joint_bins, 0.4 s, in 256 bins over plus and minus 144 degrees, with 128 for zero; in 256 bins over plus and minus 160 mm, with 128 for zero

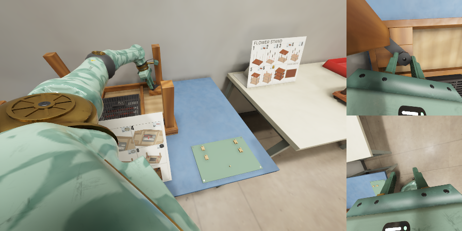R joints 122 62 -84 92 137 -129 106, 552 -391 356, 20 -5 -98, -49 -87 -6, 45. L joints 85 67 -88 36 139 -86 -57, 509 647 75, 18 -20 -96, -72 -69 1, 33. Torso joints 217. Base. Head 48 50. Camera 173 58 545, 43 48 -77, 74 -67 0

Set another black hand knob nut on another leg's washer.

128 128 128 128 128 128 128 105 129 135 125 143 119 140 158 107 128 128 128 128 128 128
